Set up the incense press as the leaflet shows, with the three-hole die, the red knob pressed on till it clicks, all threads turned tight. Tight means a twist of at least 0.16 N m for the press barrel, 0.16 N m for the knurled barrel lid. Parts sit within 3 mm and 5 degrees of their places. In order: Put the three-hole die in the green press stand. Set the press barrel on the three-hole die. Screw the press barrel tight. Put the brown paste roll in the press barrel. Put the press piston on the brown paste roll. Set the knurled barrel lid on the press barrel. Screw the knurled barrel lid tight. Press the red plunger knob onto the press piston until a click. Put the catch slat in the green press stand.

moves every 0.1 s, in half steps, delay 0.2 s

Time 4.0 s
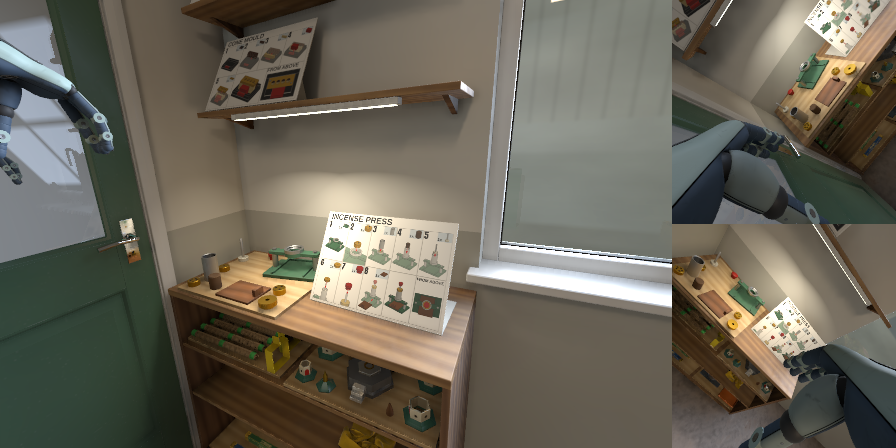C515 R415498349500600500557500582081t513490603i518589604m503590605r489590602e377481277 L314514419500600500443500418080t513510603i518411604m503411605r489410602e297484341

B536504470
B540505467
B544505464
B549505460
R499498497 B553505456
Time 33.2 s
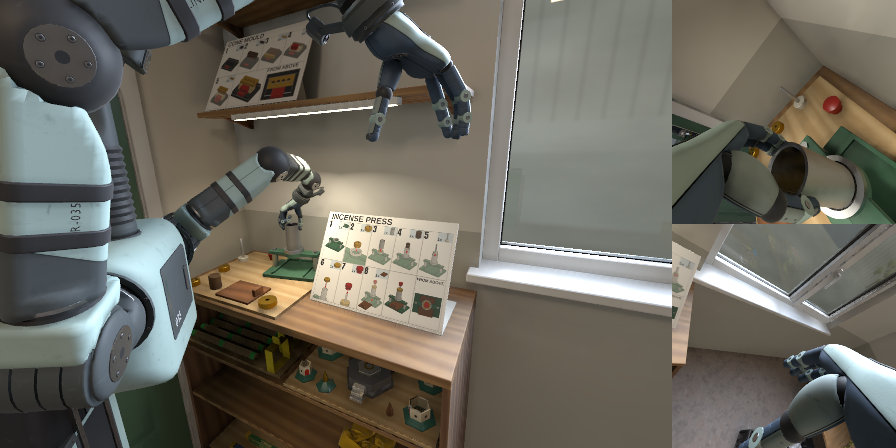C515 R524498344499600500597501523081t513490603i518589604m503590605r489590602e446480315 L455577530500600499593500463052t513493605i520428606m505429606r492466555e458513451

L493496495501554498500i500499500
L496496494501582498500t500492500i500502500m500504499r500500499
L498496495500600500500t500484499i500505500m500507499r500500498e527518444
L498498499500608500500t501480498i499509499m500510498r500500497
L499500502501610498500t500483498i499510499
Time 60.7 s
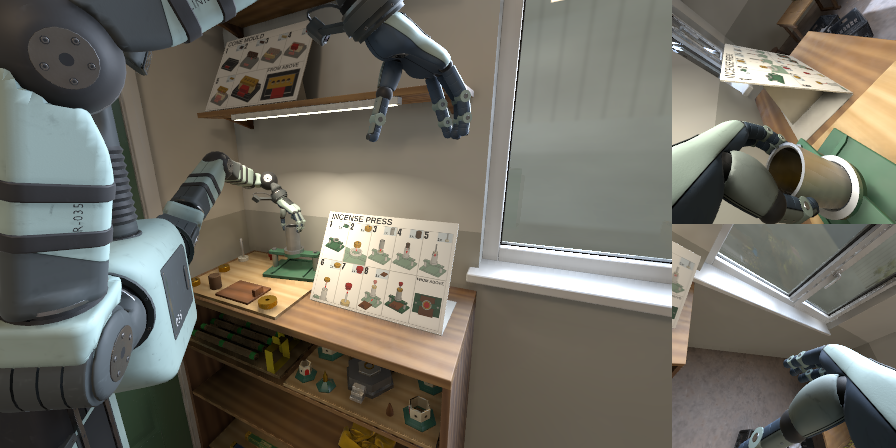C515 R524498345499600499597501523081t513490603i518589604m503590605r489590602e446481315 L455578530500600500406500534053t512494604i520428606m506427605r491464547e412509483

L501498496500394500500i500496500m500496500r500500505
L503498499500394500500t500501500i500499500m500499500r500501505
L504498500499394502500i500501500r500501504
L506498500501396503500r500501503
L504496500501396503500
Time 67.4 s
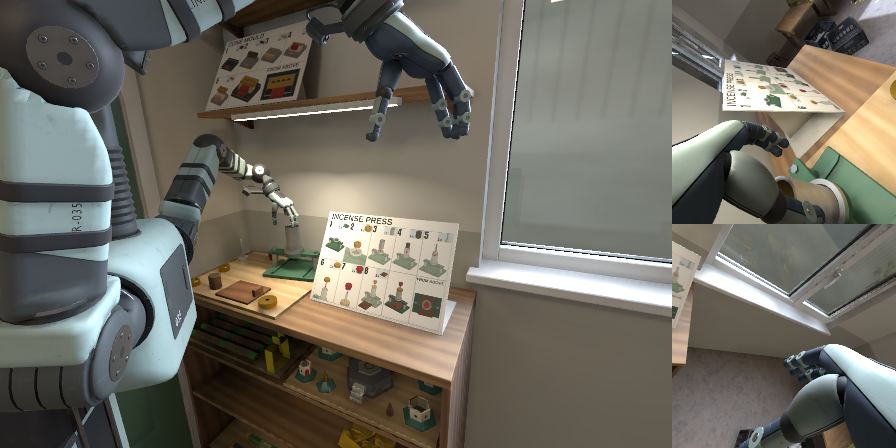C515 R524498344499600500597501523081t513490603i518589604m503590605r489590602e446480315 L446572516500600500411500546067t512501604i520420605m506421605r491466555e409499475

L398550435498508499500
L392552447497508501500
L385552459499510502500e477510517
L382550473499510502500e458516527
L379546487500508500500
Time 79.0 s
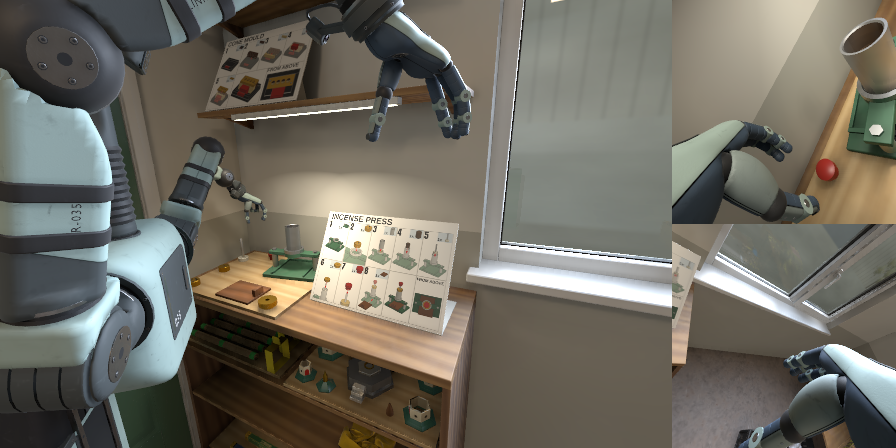C515 R524498344499600500597501523081t513490603i518589604m503590605r489590602e446481315 L411575556500600499430500428050t512492605i520430606m505429605r491466555e406506482

L428536539500460500500
L446532529502472501500
L466524517502484501500
L483512506500492500500
L494504500500498500500
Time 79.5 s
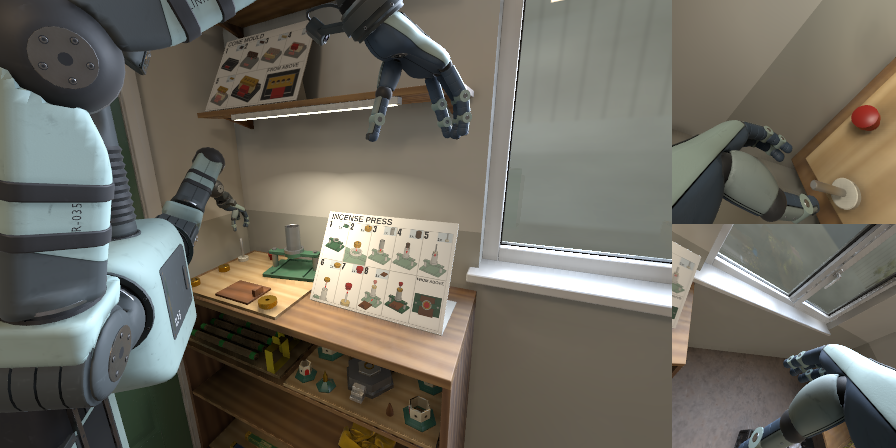C515 R524498344499600500597501523081t513490603i518589604m503590605r489590602e446481315 L393585567500600500461500408050t512492605i520430606m505429605r491466555e403513487

hold
hold
hold
L501520498t500498499i500503499m500503500
L503542497t500497499i500505499m500505500
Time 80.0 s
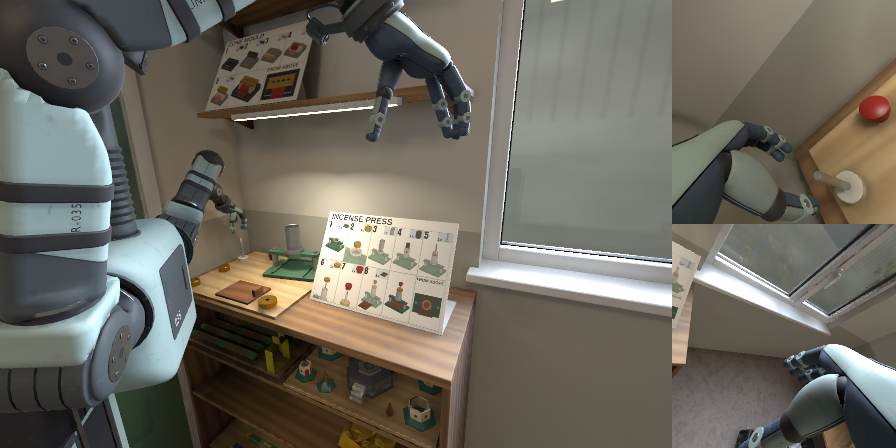C515 R524498344499600500597501523081t513490603i518589604m503590605r489590602e446481315 L392586567500600500463500407050t512492605i520430606m505429605r491466555e402514488

L503556497t500497500i500505500m500505500
L501556496t500495500i500505500m500505500
L499542497i500504500m500505500
L499524497t500496500i500504500m500505500
L499508497t500496500i500504500m500505500
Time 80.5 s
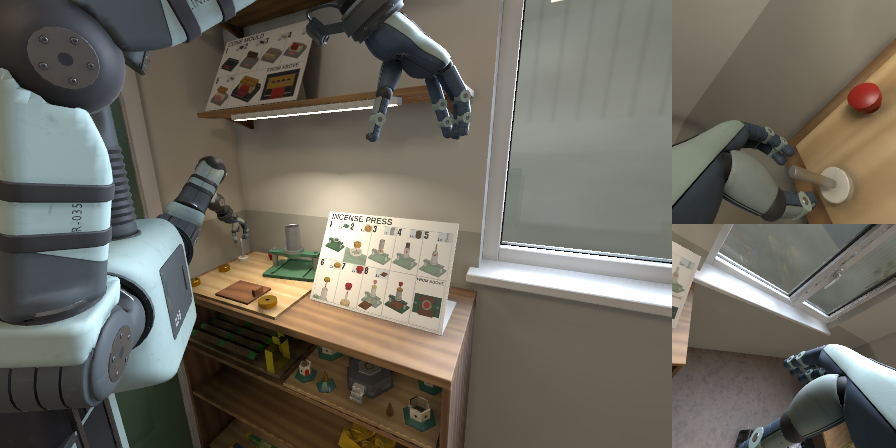C515 R524498344499600500597501523081t513490603i518589604m503590605r489590602e446481315 L392599567500600500463500407038t513487604i520437605m505436605r491466555e403519491

Lt500496500i500504500m500505500
Lt500496500i500504500m500505500
Lt500496500i500504500m500505500
Lt500495500i500504500m500505500
Lt500495500i500504500m500505500
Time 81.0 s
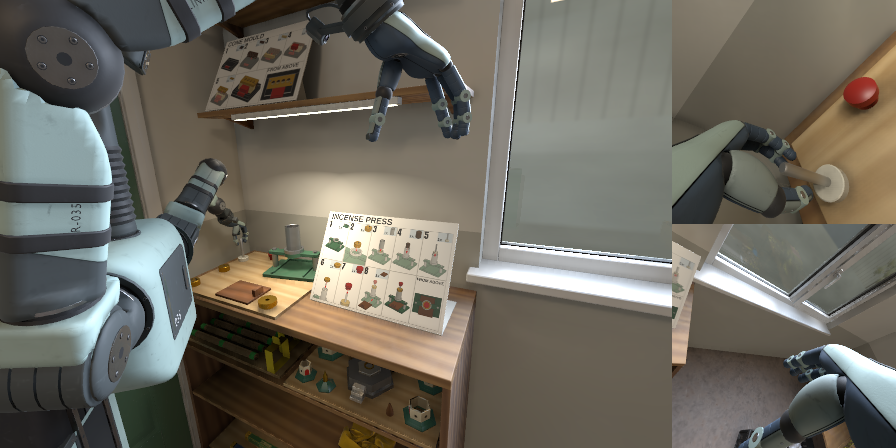C515 R524498344499600500597501523081t513490603i518589604m503590605r489590602e446481315 L392601567500600500463500407025t513481605i520443605m505444605r491466555e403520491

L499498497t500495500i500504500m500505500
Lt500495500i500504500m500505500
Lt500495500i500504500m500505500
Lt500495500i500504500m500505500
Lt500495500i500504500m500505500
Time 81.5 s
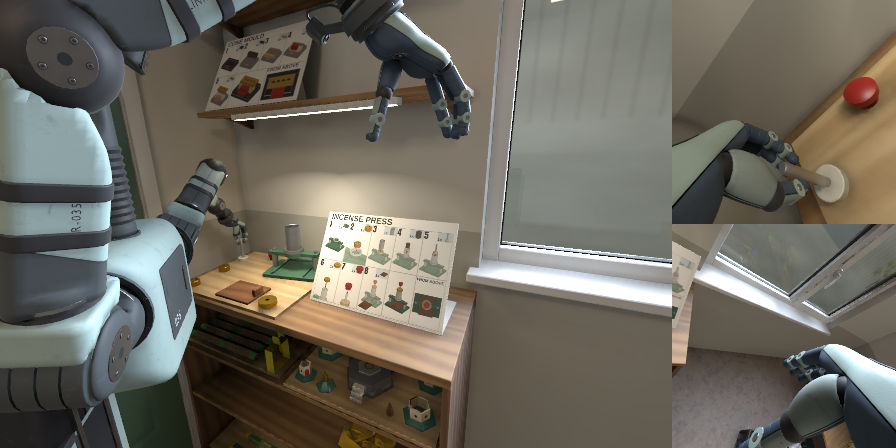C515 R524498344499600500597501523081t513490603i518589604m503590605r489590602e446481315 L393601567500600500463500407011t513474605i520449605m505451605r491466555e403520491

Lt500495500i500504500m500505500
Lt500500499i500505500m500500499
Lt500494498i499501499m500503498
Lt501487496i499504498m500505497r500500499
Lt501485495m500506497r500500497
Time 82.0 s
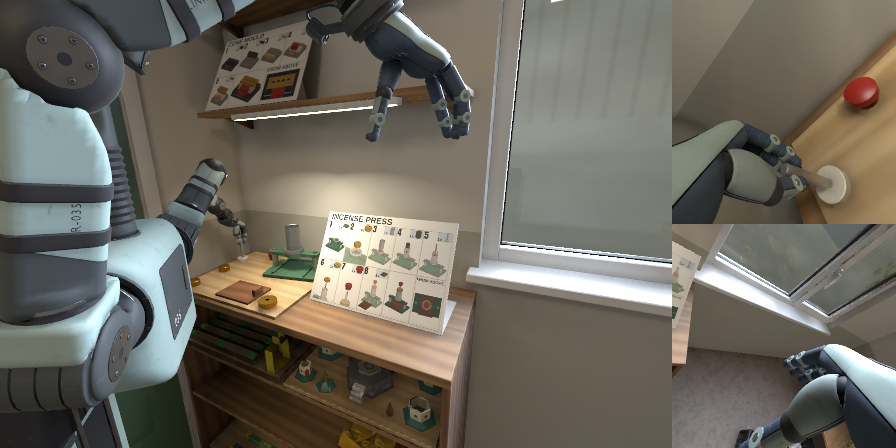C515 R524498344499600500597501523081t513490603i518589604m503590605r489590602e446481315 L393601567500600500463500407006t513472605i520453606m505455605r491466555e403520491

Lt501487496i499505498
Li498506498
Lr500500498
Lr500500498
L499496497
L499486497r500499498
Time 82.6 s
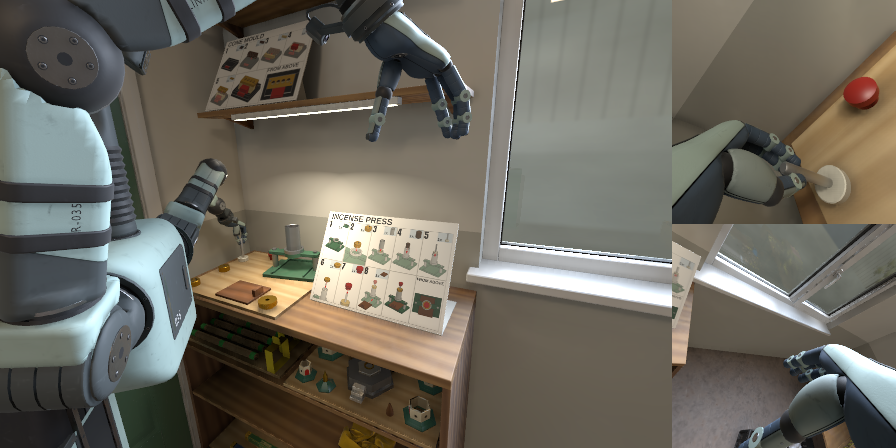C515 R524498344499600500597501523081t513490603i518589604m503590605r489590602e446481315 L392601567500600500463500407004t513470604i520451605m506455605r491466551e403520491

L500474496
L507452486
L517434472i499507497r500499498
L534420453t500486495i499508497m499507497
L548418439t501485495i499509497
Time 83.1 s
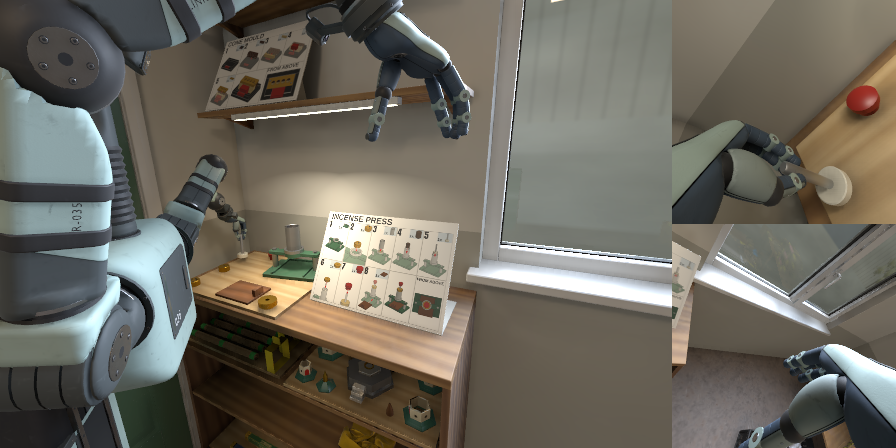C515 R524498344499600499597501523081t513490603i518589604m503590605r489590602e446481315 L394592565500600500463500407004t513470604i520452605m506455605r491465549e406514488

L563418434t501484494i498509497r500499499
L567424433
L573426435t501484494i497511496m499506497
L578428439
L581430443
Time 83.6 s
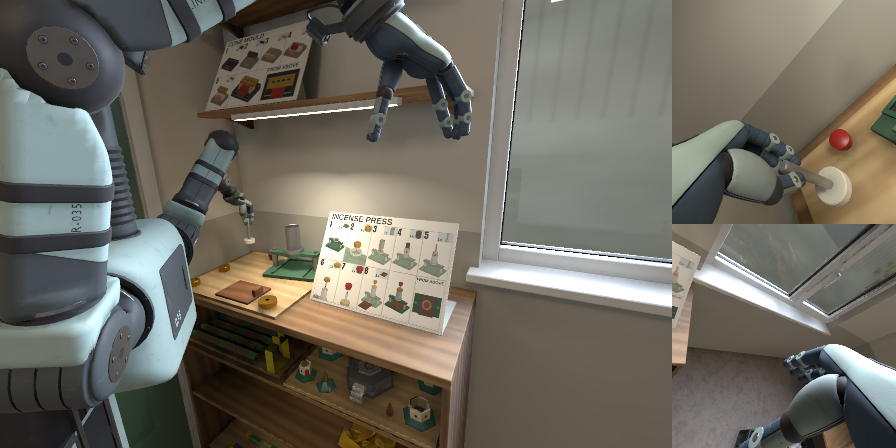C515 R524498344499600500597501523081t513490603i518589604m503590605r489590602e446481315 L411572548500600500463500407001t513468604i520451606m505458604r491464547e423498470

L583432448i497513495m501502499
L588434452
L591438455
L595442463e542500439
L595450469500500500500
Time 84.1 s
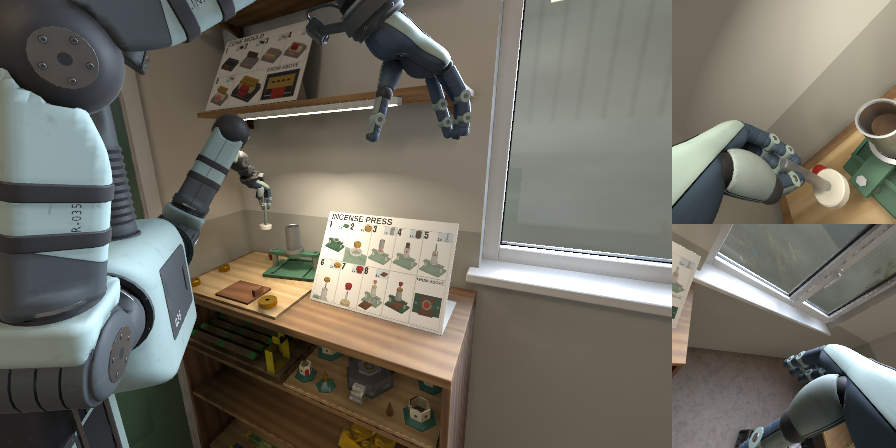C515 R524498344499600500597501523081t513490603i518589604m503590605r489590602e446481315 L435555535500600500463500407000t513467604i520450606m505460603r491464547e436491449

L583468477m500501500
L565488486
L539506493
L514514497
L501512498i497514494m500500501
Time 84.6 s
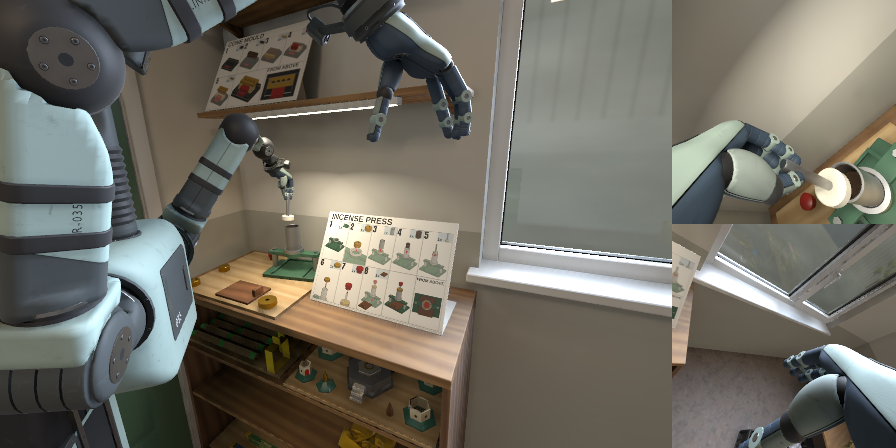C515 R524498344499600500597501523081t513490603i518589604m503590605r489590602e446481315 L455549530500600500463500407000t513467604i520450606m505460604r491464547e443493441

hold
hold
hold
L499502502
L502510505
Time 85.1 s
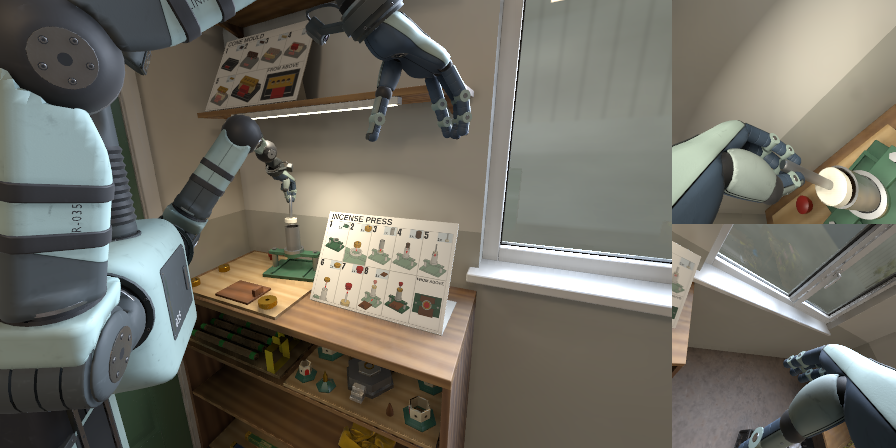C515 R524498344499600500597501523081t513490603i518589604m503590605r489590602e446481315 L455551530500600500463500407000t513468604i521451606m505460605r491464547e444494441

L502522505
L499528502
L498530499
L499526497
L497522497
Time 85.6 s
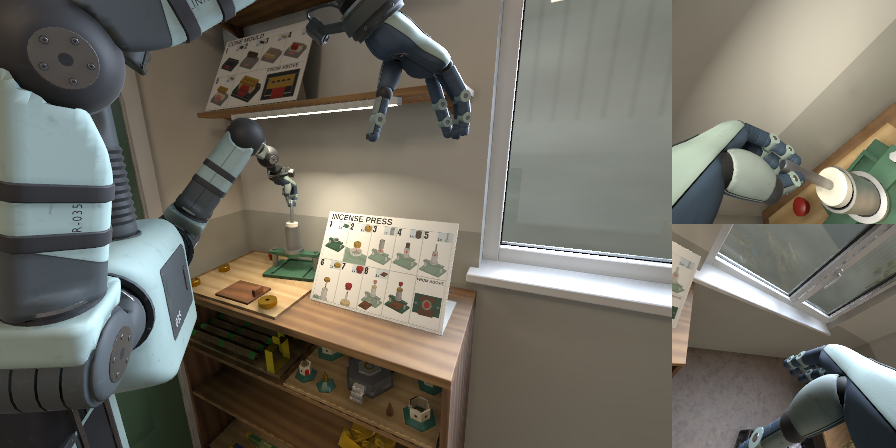C515 R524498344499600500597501523081t513490603i518589604m503590605r489590602e446481315 L455557532500600500463500407000t513468604i521451606m505460605r491464547e445496443

L497518497
L499512497
L499506497i496515494m500499500
hold
Li497514494
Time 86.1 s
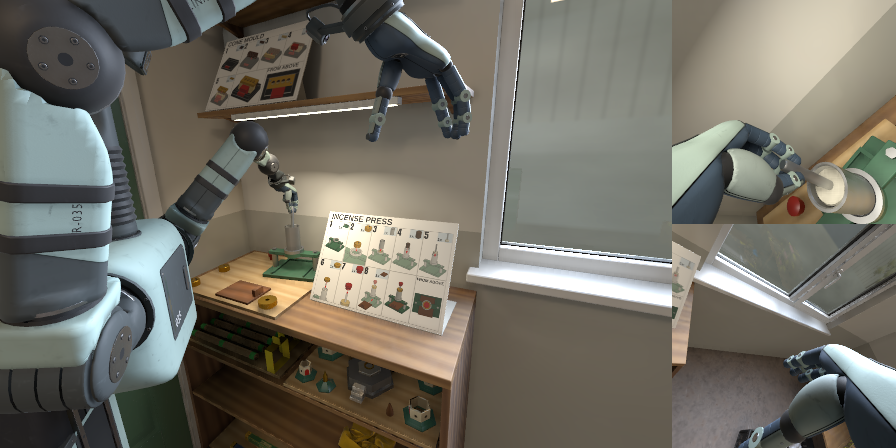C515 R524498344499600500597501523081t513490603i518589604m503590605r489590602e446481315 L455561532500600500463500407000t513468604i520451606m505460604r491464547e447497444

L499498497
hold
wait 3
Lt501493497i498508497
Lt501500500i500501500
Lt500501500i500499500
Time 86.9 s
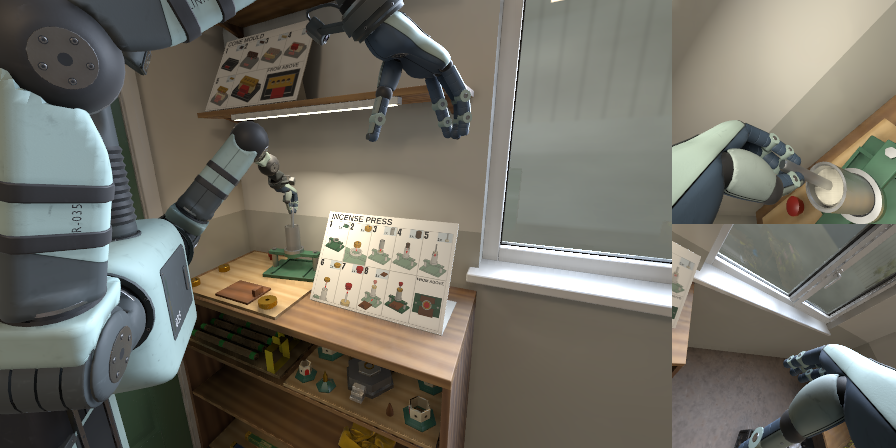C515 R524498344499600500597501523081t513490603i518589604m503590605r489590602e446481315 L456562532500600500463500407000t513467604i521451606m505460604r491464547e447498444

Lm500499500
Lt499500500i500499500m500498500
Lt500501500m500497500
Lt500505499i499496499m500493500
Lt500509500i499492499m500484501r500501504
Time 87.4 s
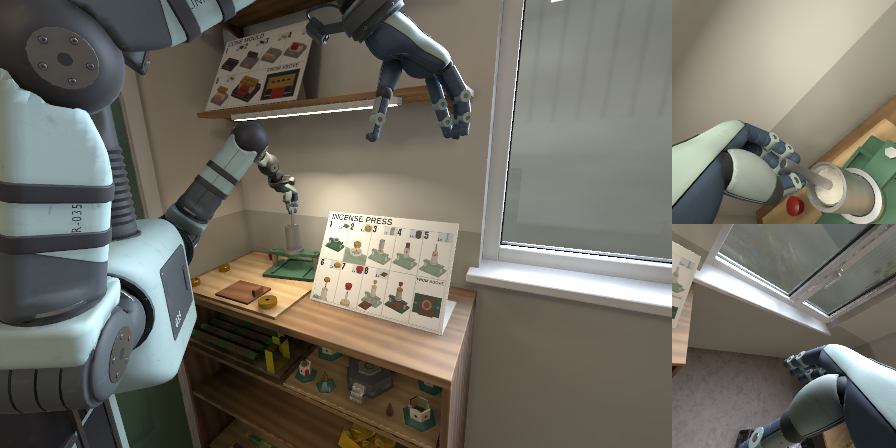C515 R524498344499600500597501523081t513490603i518589604m503590605r489590602e446481315 L456562532500600500463500407004t513469604i521448606m505459604r491464547e447498444

Lt500511500i499490499m500481501
Lt500512501i500490500m500484501r500501504
Lt500512500i500491500m500488500r500501504
Lt500512500i500490500m500490500r500501504
Lt500512500i500490500m500490500r500501504
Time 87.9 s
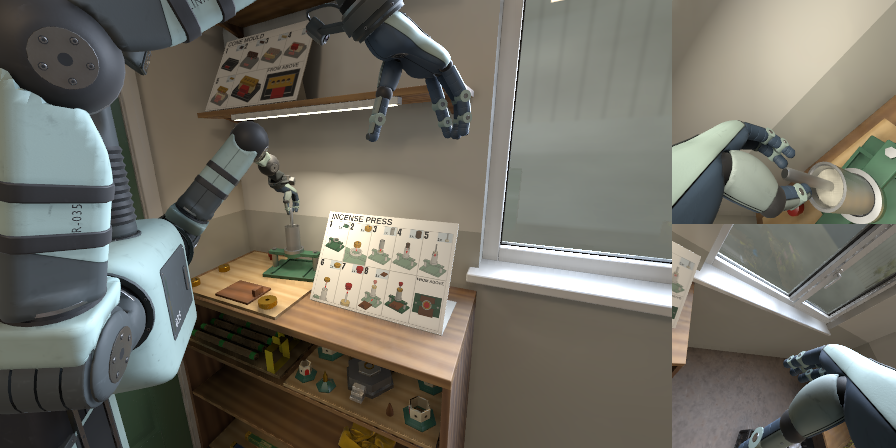C515 R524498344499600500597501523081t513490603i518589604m503590605r489590602e446481315 L456562532500600500463500407032t513483605i520437605m505438605r491465551e447498444

Lt500512500i500489500m500489500
Lt500512500i500489500m500489500
Lt500511500i500489500m500489500
Lt500509499i500492499m500491500
Lt500504500i500497500
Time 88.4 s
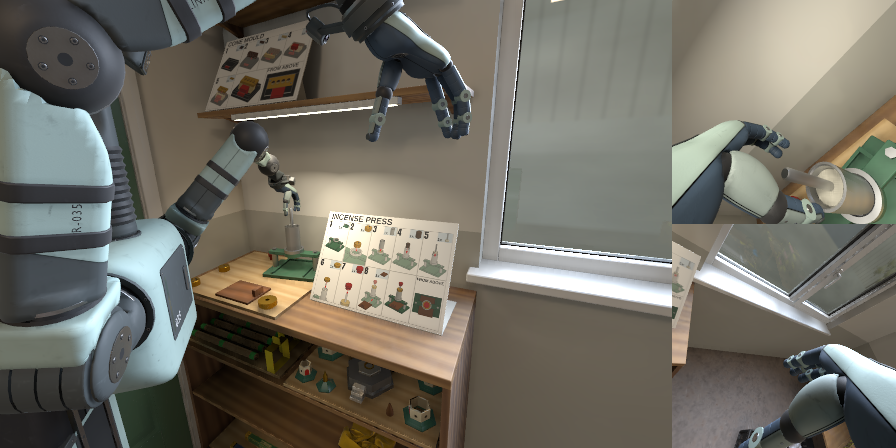C515 R524498344499600500597501523081t513490603i518589604m503590605r489590602e446481315 L456562532500600500463500407068t513501605i520420605m505421605r491466556e447498444

hold
hold
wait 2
L497496497
hold
L498496499
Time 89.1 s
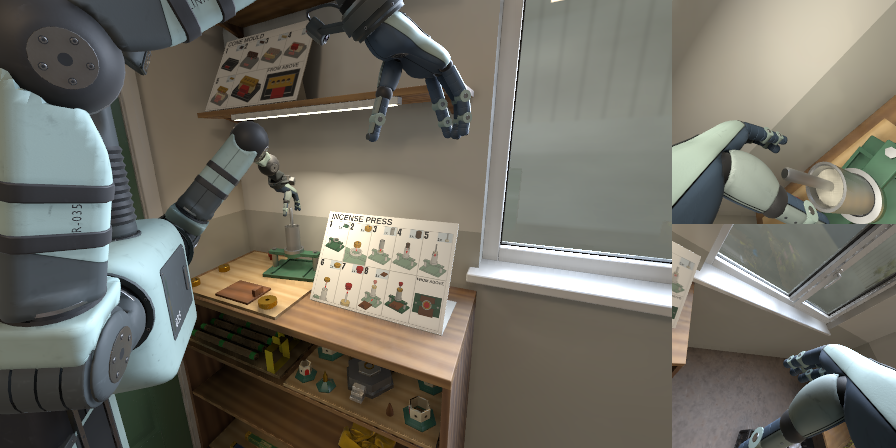C515 R524498344499600500597501523081t513490603i518589604m503590605r489590602e446481315 L456562532500600500463500407080t513507604i520414605m505414605r491466556e447497444

hold
L499490497
L499478497
L499468491500510500500
L501466481500528500500
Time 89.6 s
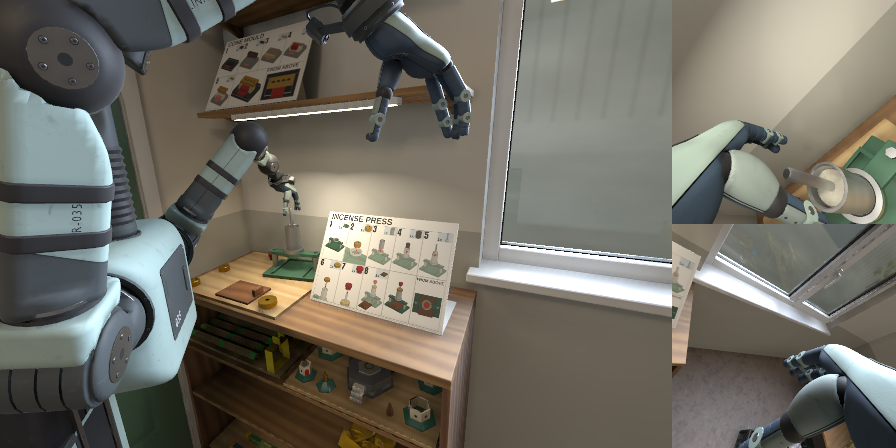C515 R524498344499600500597501523081t513490603i518589604m503590605r489590602e446481315 L455560532500600500463500407080t513507604i520414605m505414605r491466556e446497444

L503478469500550500500e475484510
L505500459500566500500
L505518453501574498500
L503526452501576498500
L502528449500578500500e453488540
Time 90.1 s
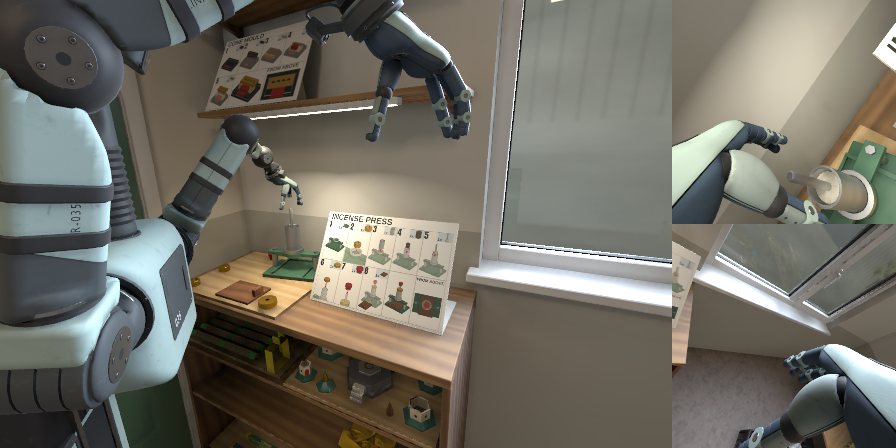C515 R524498344499600500597501523081t513490603i518589604m503590605r489590602e446481315 L457556525500600500430500429080t513507604i520414605m505414605r491466556e439492447

L501530447500578500500e440486540
L497532444500576500500e449494541
L494536442500576500500e456500539
L493542438500576500500e458502538
L492546435500574500500e475508533
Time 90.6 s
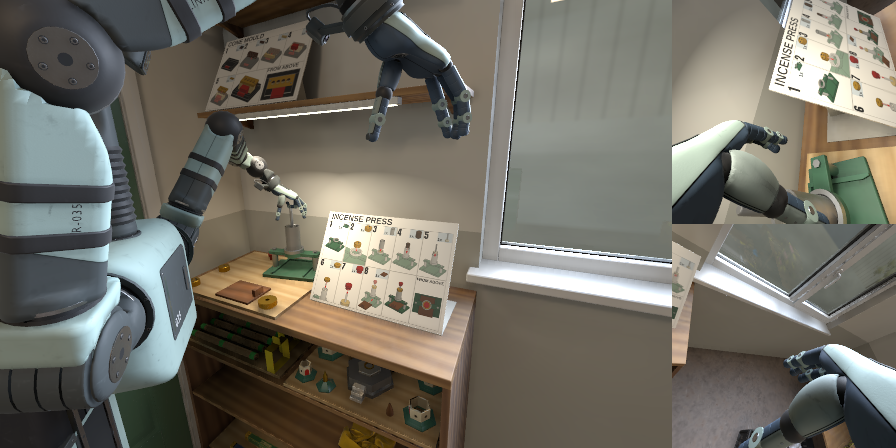C515 R523498344499600500597501523081t513490603i518589604m503590605r489590602e446481315 L457565511500600500400500491080t513507604i520414605m505414605r491466556e426490457

L487550431500572500500e490512526
L482554427500572500500e499512521
L478560421500568500500e512512513
L473568417500562500500e538518501
L466574413500552500500
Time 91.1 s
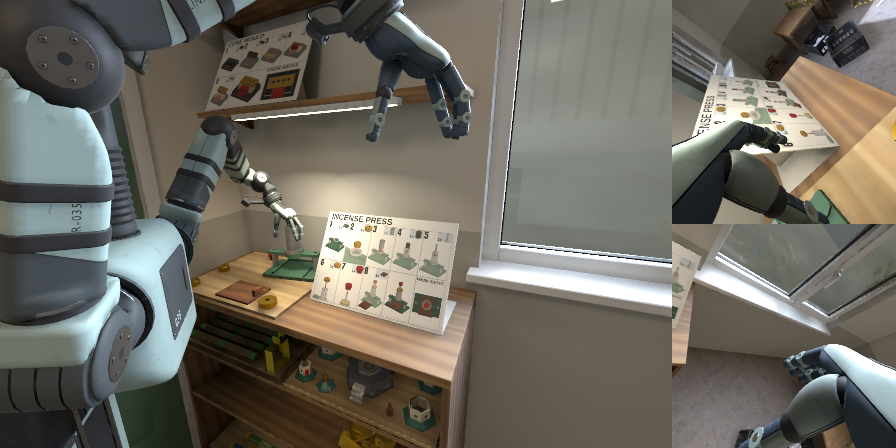C515 R524498344499600500597501523081t513490603i518589604m503590605r489590602e446480315 L454579493500600500417500556080t513507604i520414605m505414605r491466556e424492462

L460578413500542500500
L459574421501530498500
L460566436501518498500
L466552453500508500500
L478536473
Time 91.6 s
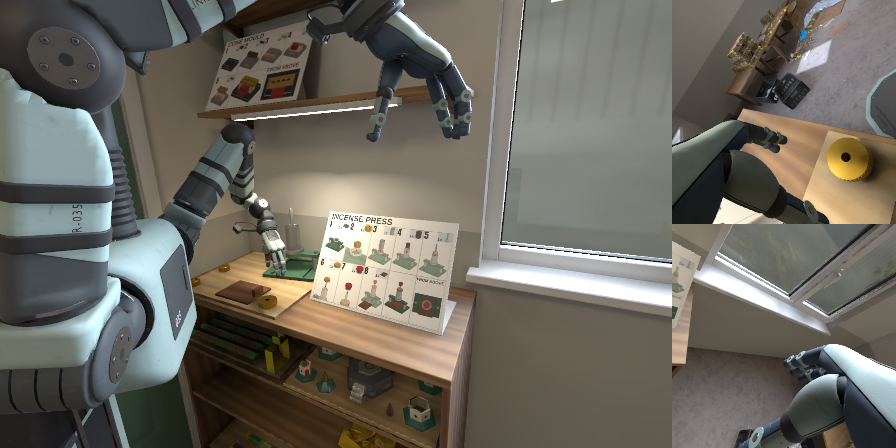C515 R524498344499600500597501523081t513490603i518589604m503590605r489590602e446481315 L445599472500600500445500583080t513507604i520414605m505414605r491466556e438500461

L488520487
hold
hold
L499498497
hold
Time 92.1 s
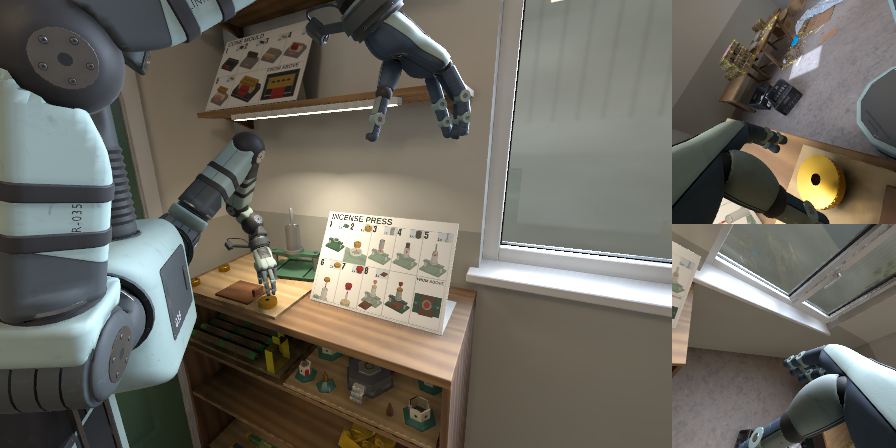C515 R524498344499600500597501523081t513490603i518589604m503590605r489590602e446481315 L441606467500600500446500584080t513507604i520414605m505414605r491466556e440503463

L499508497t500496500i500502500m500504500
L499526497t500495500i500503500m500506500
L499540497t500495500i500503500
L498546499t500496500i500504500m500506501
L498540499t500495500i500504500m500505500
L499528497i500503500m500505500
